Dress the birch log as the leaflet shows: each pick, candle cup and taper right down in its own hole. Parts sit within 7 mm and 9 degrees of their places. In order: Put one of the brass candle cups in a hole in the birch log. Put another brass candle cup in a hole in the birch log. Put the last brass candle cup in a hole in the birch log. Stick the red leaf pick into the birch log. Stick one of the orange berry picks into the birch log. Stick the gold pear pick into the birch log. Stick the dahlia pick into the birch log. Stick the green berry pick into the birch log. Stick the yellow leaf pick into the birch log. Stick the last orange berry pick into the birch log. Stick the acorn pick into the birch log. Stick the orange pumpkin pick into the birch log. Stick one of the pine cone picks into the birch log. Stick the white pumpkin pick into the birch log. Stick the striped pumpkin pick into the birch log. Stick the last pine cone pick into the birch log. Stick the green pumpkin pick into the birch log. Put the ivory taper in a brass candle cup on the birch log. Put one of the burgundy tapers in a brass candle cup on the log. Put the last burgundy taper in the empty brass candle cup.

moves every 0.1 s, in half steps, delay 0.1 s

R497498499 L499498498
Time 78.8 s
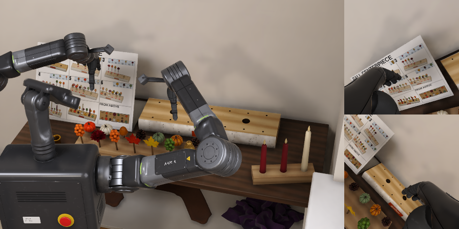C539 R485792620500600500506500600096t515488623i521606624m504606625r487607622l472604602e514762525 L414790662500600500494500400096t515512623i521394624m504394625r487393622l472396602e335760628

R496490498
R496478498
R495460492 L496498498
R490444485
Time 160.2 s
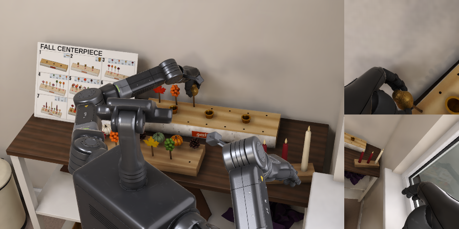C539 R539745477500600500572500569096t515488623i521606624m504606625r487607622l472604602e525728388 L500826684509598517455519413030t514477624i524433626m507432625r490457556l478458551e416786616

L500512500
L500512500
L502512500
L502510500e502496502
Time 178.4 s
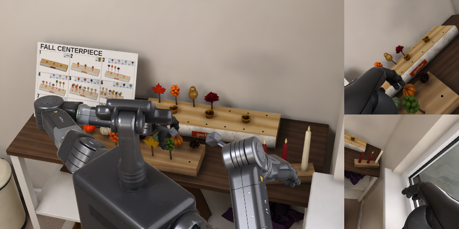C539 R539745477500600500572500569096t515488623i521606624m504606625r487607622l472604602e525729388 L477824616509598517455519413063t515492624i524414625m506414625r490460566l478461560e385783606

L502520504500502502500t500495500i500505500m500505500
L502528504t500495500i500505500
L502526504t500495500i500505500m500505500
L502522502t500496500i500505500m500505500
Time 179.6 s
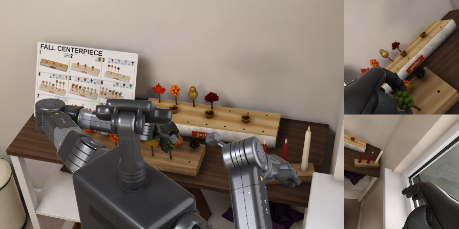C539 R539745477500600500572500569096t515488623i521606624m504606625r487607622l472604602e525729388 L477832617508598517455519413032t515479625i524432626m506431626r490460566l478461560e385786605

Li500502499m500502499r500500499
Lt500491498i499504499m500505498r500500497l501500498
L502498502t501486497i499506498m499508497
L502488502r500500497l501500497
L502474502t501485497i499508498m500509498r500500497
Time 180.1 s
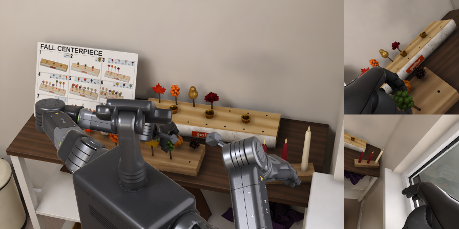C539 R539745477500600500572500569096t515488623i521606624m504606625r487607622l472604602e525729388 L477832617508598517454519413030t515477624i524432625m506431625r490460564l479461558e385785605

L502452500l501500498
L504436504r500500497l500500498
L520422518e518484514
L538418538r500499497l500500498e537488524
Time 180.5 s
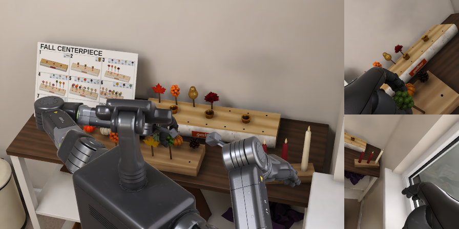C539 R539745477500600500572500569096t515488623i521606624m504606625r487607622l472604602e525728388 L478820617508598517455519413030t515477625i524433625m507432626r490460560l479460555e386783607

L559436564e560506530
L575460580r500499497l500499498
L585480591
L587490591
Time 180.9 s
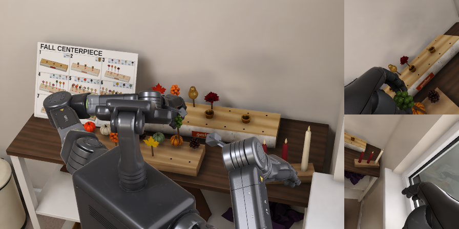C539 R539746477500600500572500569096t515488623i521606624m504606625r487607622l472604602e525729388 L489811629508598517454518413030t515477625i524433625m507432626r490459558l478460553e400785612

L587494593m499508497r500499499l500499498
L587496591
L587494591e586506513
L587496593e590498510
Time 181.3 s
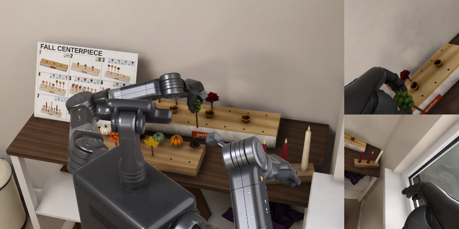C539 R539745477500600500572500569096t515488623i521606624m504606625r487607622l472604602e525729388 L506810646508598516454518413030t515477625i524433625m506432626r490458556l478459551e417788615

L587496593e593492506
L587498593e599492501
L582504587e596490495
L573512580e592488492
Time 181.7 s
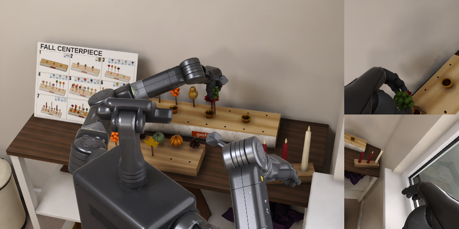C539 R539746477500600500572500569096t515488623i521606624m504606625r487607622l472604602e525729388 L523809663508598516454518413030t515477625i524433625m506432626r490458556l478459551e436786615

L558526566
L539536546
L521538526
L509528513
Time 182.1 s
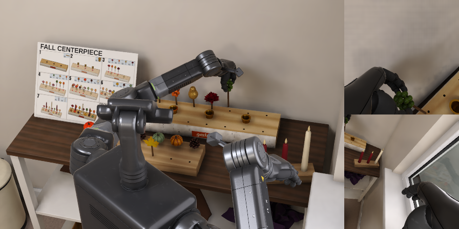C539 R539746477500600500572500569096t515488623i521606624m504606625r487607622l472604602e525729388 L534815674508598516454518413030t515477625i524433625m506432626r490458556l478459551e448786613

L500516504502500498500
hold
L498502500
hold
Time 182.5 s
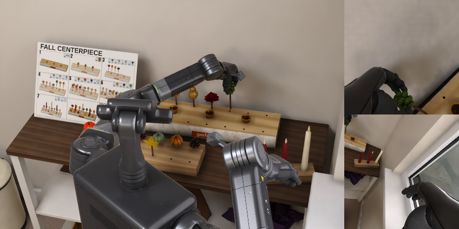C539 R539746477500600500572500569096t515488623i521606624m504606625r487607622l472604602e525729388 L534817675508598517454519413030t515477625i524433625m506432626r490458556l478459551e447787613

hold
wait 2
L498498498
hold
hold
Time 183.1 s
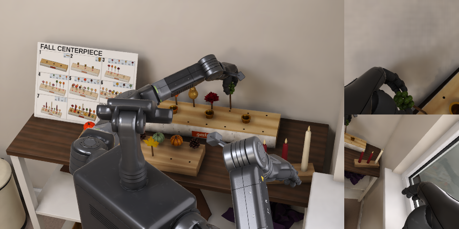C539 R539746477500600500572500569096t515488623i521606624m504606625r487607622l472604602e525729388 L534817674509598517454519413030t515477625i524433625m506432626r490458556l478459551e447787613

Lt500485496r500499499
hold
hold
L498500500
L498502502
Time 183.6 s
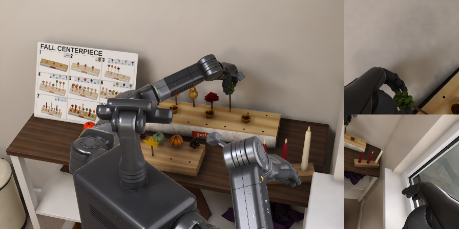C539 R539746477500600500572500569096t515488623i521606624m504606625r487607622l472604602e525729388 L534817674509598517454519413030t515477624i524433625m506432626r490457556l478459551e447787613

L496504502
L498506502
L500508500
L500510500
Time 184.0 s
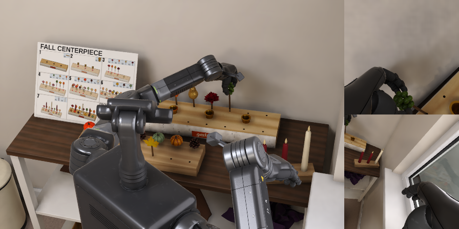C539 R539746477500600500572500569096t515488623i521606624m504606625r487607622l472604602e525729388 L534818675509598517454519413030t515477624i524433625m506432626r490457556l478459551e447788613

L500512500
L500512500
L500510500
L500510500
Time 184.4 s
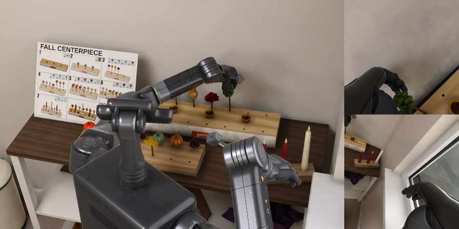C539 R539746477500600500572500569096t515488623i521606624m504606625r487607622l472604602e525729388 L534821675509598517454519413030t515477624i524433625m506432626r490457556l478459551e447789613

L500512500
L500512500
L500512500
L500510500
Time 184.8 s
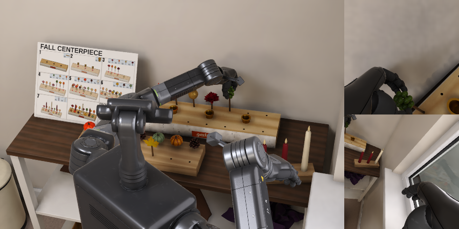C539 R539746477500600500572500569096t515488623i521606624m504606625r487607622l472604602e525729388 L534823675509598517454519413030t515477624i524433625m506432625r490457556l478459551e447790612

L500510500
L500510500
L500512500
L500512500
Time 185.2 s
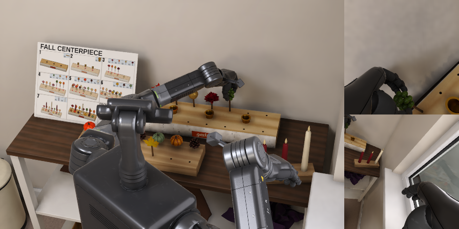C539 R539746477500600500572500569096t515488623i521606624m504606625r487607622l472604602e525729388 L534825675509598517454519413030t515477624i524433625m506432625r490457556l478459551e447791612

L500512500
L500510500
L498508500
L498504500
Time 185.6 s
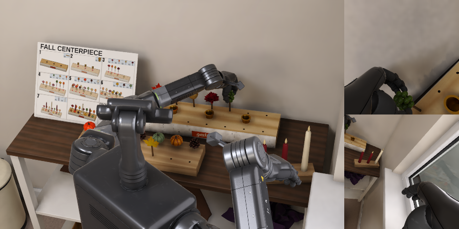C539 R539746477500600500572500569096t515488623i521606624m504606625r487607622l472604602e525729388 L534828675509598517454519413030t515477624i524433625m506432625r490457556l478459551e447792612

hold
hold
Lt499489498i499505499m500506498
Lt500496500i500502500m500502500
Lt500501500i500499500m500499500
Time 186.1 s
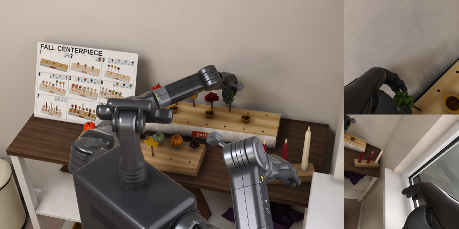C539 R539746477500600500572500569096t515488623i521606624m504606625r487607622l472604602e525729388 L534828675509598517454519413030t515478624i524433625m506432626r490457556l478459551e447792612

Lt500501500i500499500m500499500
Lt500501500i500498500m500498500
Lt500502500i500497500m500498500
Lt500505500i500493500m500493500r500501501l500501501
Li500493500r500501502
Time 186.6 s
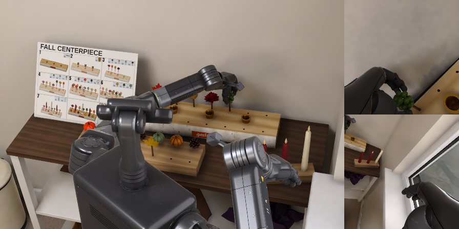C539 R539746477500600500572500569096t515488623i521606624m504606625r487607622l472604602e525729388 L534828675509598517454519413038t515481625i524428625m506428626r490457556l478459551e447792612

Lt500502500r500502506l500501504
Lr500501504l501501504
Ll501501506
Lr500502503
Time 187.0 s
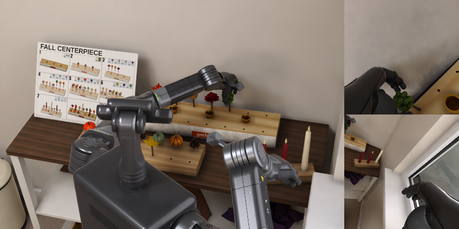C539 R539746477500600500572500569096t515488623i521606624m504606625r487607622l472604602e525729388 L534828675509598517454519413045t515483625i524424625m506423626r490459561l478460555e447792612

L500496500r500502503l500500504
L500486500r500501503l500500502
L500472500
L496452498r500500502
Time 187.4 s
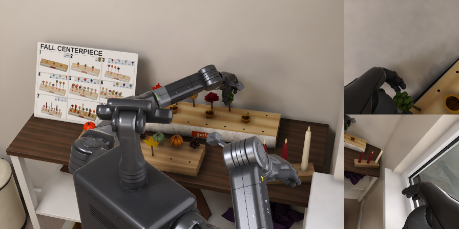C539 R539746477500600500572500569096t515488623i521606624m504606625r487607622l472604602e525729388 L534827675509598517454519413045t515483625i524424625m506423626r490461564l478461559e447791612

L487442491500498500500r500499501
L458448468498496500500r500499501e449484516
L430466445496494502500
L406486430496494502500
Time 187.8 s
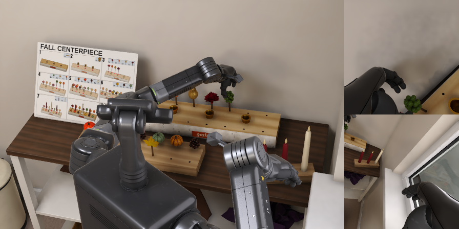C539 R540746477500600500572500569096t515488623i521606624m504606625r487607622l472604602e525729388 L529817671508598517456519412045t515483625i524424625m506423626r490460565l478461559e439789614

L399494425496492502500
L399500425494492503500
L401500424494492503500
L401500424494494503500e400486491
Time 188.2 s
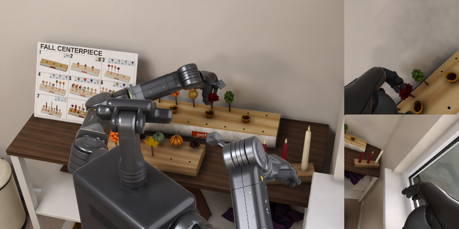C539 R539745477500600500572500569096t515488623i521606624m504606625r487607622l472604602e525729388 L508816656507599515461516409045t515483625i524424625m506423626r490460566l478461559e418790615

L401500424494492503500
L403500424492492503500
L403500424492492503500
L403500426494492503500
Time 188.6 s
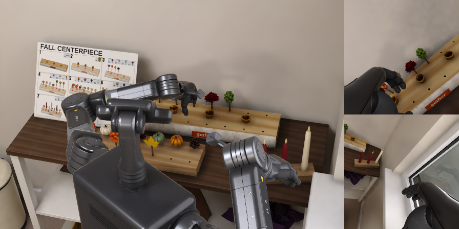C539 R539745477500600500572500569096t515488623i521606624m504606625r487607622l472604602e525729388 L491816643505599513465514407045t515483625i524424625m506423626r490460566l478461559e400786612

L403500426494492503500
L403504426494494503500
L408510430494494503500
L423522442494494503500
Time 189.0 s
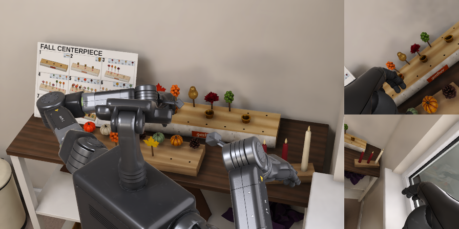C539 R539745477500600500572500569096t515488623i521606624m504606625r487607622l472604602e525729388 L472816629504599511469511406045t515483625i524424625m506423626r490460566l478461559e381778605

L445530456
L467534473
L485530488498498500500
L496518496
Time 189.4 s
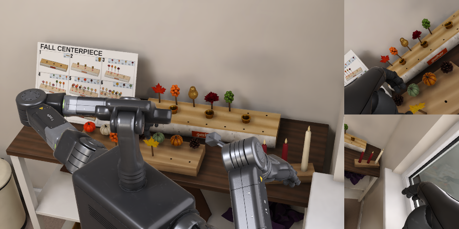C539 R539745477500600500572500569096t515488623i521606624m504606625r487607622l472604602e525728388 L461822622503600509471509405045t515483625i524424625m506423626r490460566l478461559e374772600

hold
hold
hold
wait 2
L504500504
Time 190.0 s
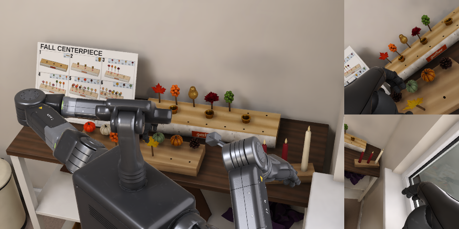C539 R539745477500600500572500569096t515488623i521606624m504606625r487607622l472604602e525728388 L461823621503600509472509404045t515483625i524424625m506423626r490460566l478461559e374772600

hold
hold
hold
L502506500t500497500i500503500m500504500
L502516500500500502500t500495500i500505500m500506500
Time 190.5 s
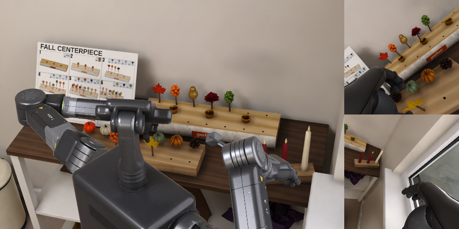C539 R539745477500600500572500569096t515488623i521606624m504606625r487607622l472604602e525728388 L461823622503600509472509404044t515483625i524424625m506424626r490460566l478461559e374772600

L502522500t500495500i500505500m500506500
L502520502t500495500i500505500m500506500
L502518502t500495500i500505500m500506500
L502516500t500495500i500505500m500506500
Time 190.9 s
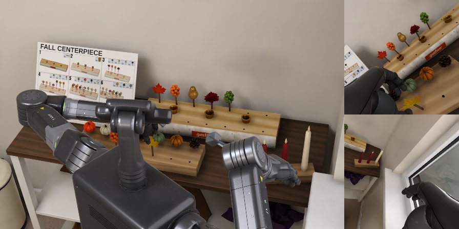C539 R539745477500600500572500569096t515488623i521606624m504606625r487607622l472604602e525728388 L461827622502600509472509404030t515477625i524431626m506432626r490460566l478461559e375773600

L502516500t500495500i500506500m500506500
L504514500t500495500i500506500m500506500
L504512502t500495500i500506500m500506500
L502510500t500495500i500506500m500506500
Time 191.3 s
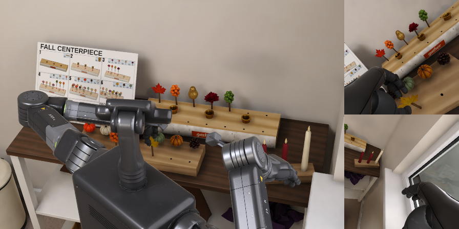C539 R539745477500600500572500569096t515488623i521606624m504606625r487607622l472604602e525728388 L461830621502600509472509404019t515471625i524437626m506439626r490460566l478461559e375774600

L500506502t500495500i500506500m500506500
L500504500t500495500i500506500m500506500
L502502502t500495500i500506500m500506499
Lt500494500i500506500
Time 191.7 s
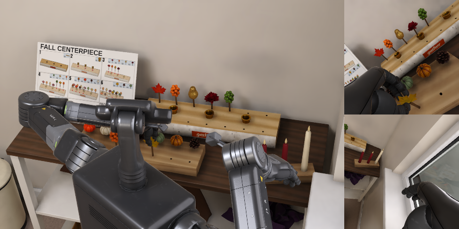C539 R539745477500600500572500569096t515488623i521606624m504606625r487607622l472604602e525728388 L461831622502600509472509404005t515465625i524444626m506446626r490460566l478461559e375774600

Lt500496499i500504499m500501499
L502500500t500495498i499503498m500502498
Lt501491497i498504498m500505498r500500498l501500498
Lt501488496i498505498m500507497r500500497
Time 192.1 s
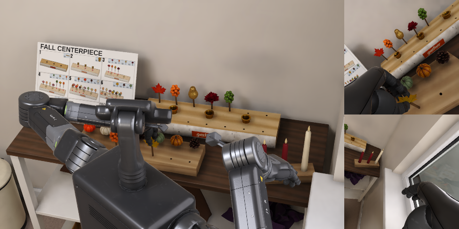C539 R539745477500600500572500569096t515488623i521606624m504606625r487607622l472604602e525728388 L461831622502600509472509404002t515464625i524447626m506447625r490460565l478461559e375775601

Ll501500497
L502496500t501488496i499506498r500500497
L502488500r500500497l500500498
L502474500l500500498
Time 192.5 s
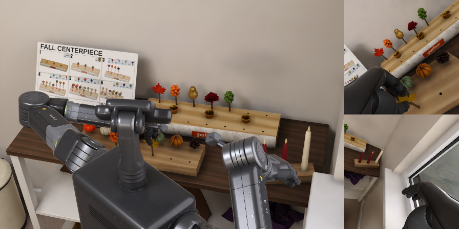C539 R539745477500600500572500569096t515488623i521606624m504606625r487607622l472604602e525728388 L461831622502600509472509404001t515463624i524447626m507448625r491460562l479461556e375774600

L502452500r500500497l500499498
L504434502
L515416508t502488496r499499497l500499498
L530406517
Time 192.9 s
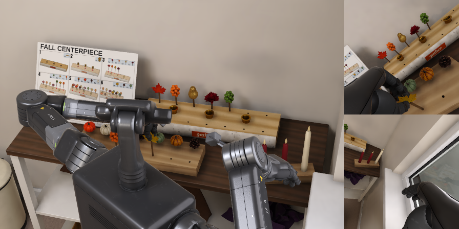C539 R539745477500600500572500569096t515488623i521606624m504606625r487607622l472604602e525728388 L462820622502600509472509404001t515463624i524447626m507448625r490460558l479460553e375773601

L558414532e561532544
L580438545m499507497r500499499l500499498
L599468557
L607490561
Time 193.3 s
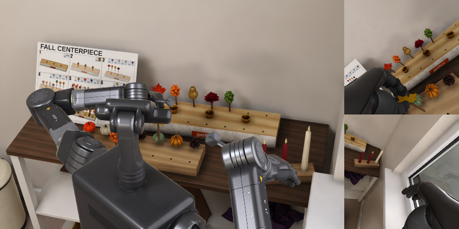C539 R539745477500600500572500569096t515488623i521606624m504606625r487607622l472604602e525728388 L473807628502600508472509404001t515463624i524447626m507448626r490459557l478459552e391780610

L609504560r500498499
L607508561
L605512561
L605514561504498498500e602514513
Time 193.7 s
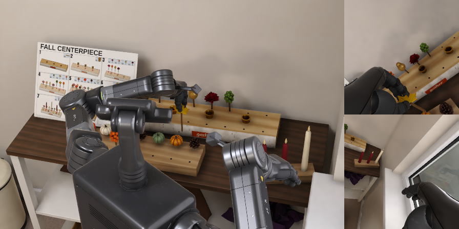C539 R539745477500600500572500569096t515488623i521606624m504606625r487607622l472604602e525728388 L494808639501600508472508404000t516463624i524447626m507448626r490457556l478458551e413787615

L607514561e602504509
L608514563
L607512561
L608512563
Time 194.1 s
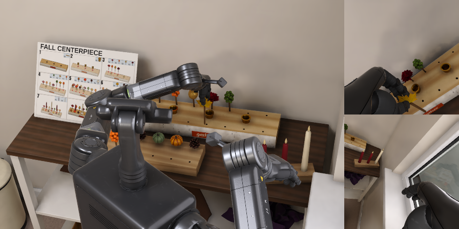C539 R539746477500600500572500569096t515488623i521606624m504606625r487607622l472604602e525729388 L514810650502600508472509404000t516463624i524447626m507448626r490457556l478458551e434788615

L605512561504498500500
L604514563
L601514561
L595514558
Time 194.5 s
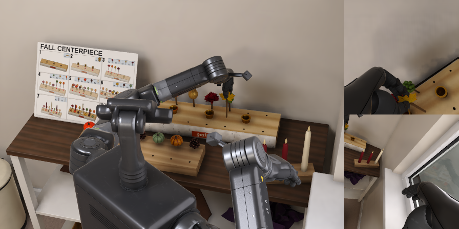C539 R539746477500600500572500569096t515488623i521606624m504606625r487607622l472604602e525728388 L535812661501600509473509404000t516463624i524447626m507448626r490457556l478458551e456784610

L580514547
L561514538504498498500
L537516526
L520514518
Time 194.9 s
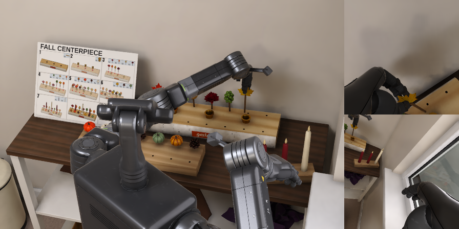C539 R540746477500600500572500569096t515488623i521606624m504606625r487607622l472604602e525728388 L550815669501600509473509404000t516463624i524447626m507448626r490457556l478458551e475777601

L505510511
hold
hold
hold
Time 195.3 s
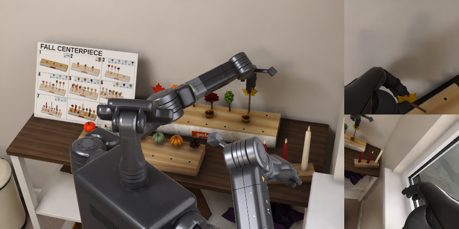C539 R539746477500600500572500569096t515488623i521606624m504606625r487607622l472604602e525728388 L551817670502599510474510404000t516463624i524447626m507448626r490457556l478458551e477777599

hold
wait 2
L494500501
hold
hold
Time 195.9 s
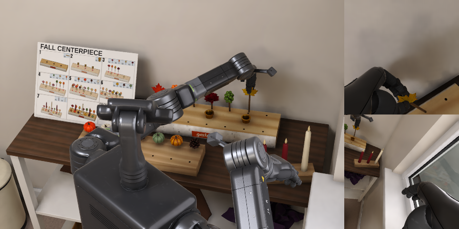C539 R540746477500600500572500569096t515488623i521606624m504606625r487607622l472604602e525729388 L551817670502599510474510404000t516463624i524447626m507448626r490457556l478458551e476777600

hold
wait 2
L499498506
L497500508
L499502506
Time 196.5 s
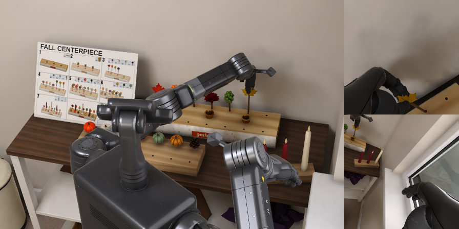C539 R539746477500600500572500569096t515488623i521606624m504606625r487607622l472604602e525729388 L551817671502599510474510404000t516463624i524447626m507448626r490457556l478458551e477777599

L498504502
L498506500
L498508500
L498510500
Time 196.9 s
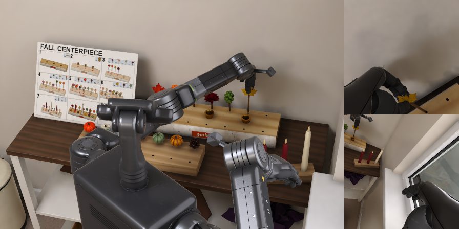C539 R540746477500600500572500569096t515488623i521606624m504606625r487607622l472604602e525729388 L551818671502599510474510404000t516463624i524447626m507448626r490457556l478458551e477777599

L498510500500502500500
L498510500500504500500
L498510500500506500500
L498510498500506500500
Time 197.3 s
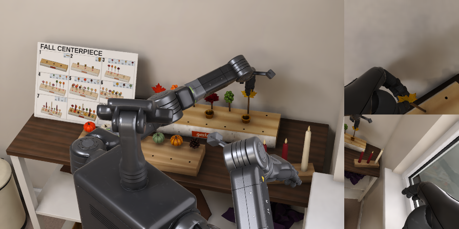C539 R540746477500600500572500569096t515488623i521606624m504606625r487607622l472604602e525729388 L551821671502599510472510405000t516463624i524447626m507448626r490457556l478458551e476779600

L500512496500506500500
L500512496500508498500
L500512496500508498500
L498510498500508500500
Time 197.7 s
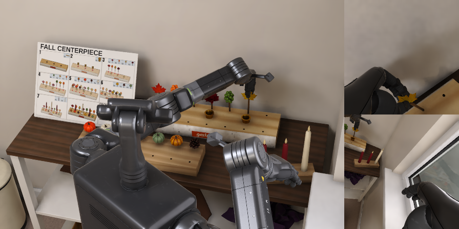C539 R540746477500600500572500569096t515488623i521606624m504606625r487607622l472604602e525729388 L551823670503599510468511406000t516463624i524447626m507448626r490457556l478458551e473782601

L498510498498506500500
L498510500498506500500
L498512500500506500500
L500512500
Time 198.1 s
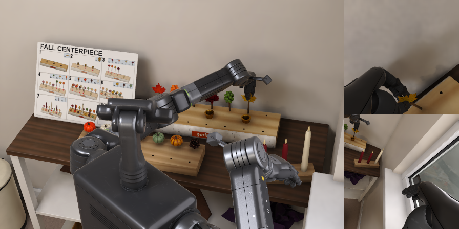C539 R539746477500600500572500569096t515488623i521606624m504606625r487607622l472604602e525729388 L551825670503600509464510407001t516463624i524447626m507448626r490457556l478458551e472783602

L500512500
L498510500
L498508500
hold
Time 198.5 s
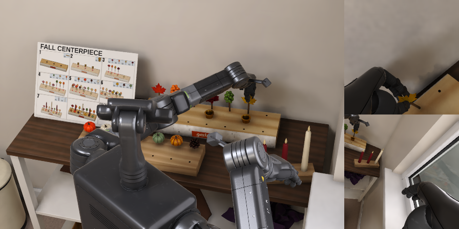C539 R539746477500600500572500569096t515488623i521606624m504606625r487607622l472604602e525729388 L551828670503599510463510408000t516463624i524447626m507448626r490457556l478458551e472784601

hold
Lt502491497i499504498m499505497
Lt501497499i500501499m500502499
Lt500501500i500499500m500499500
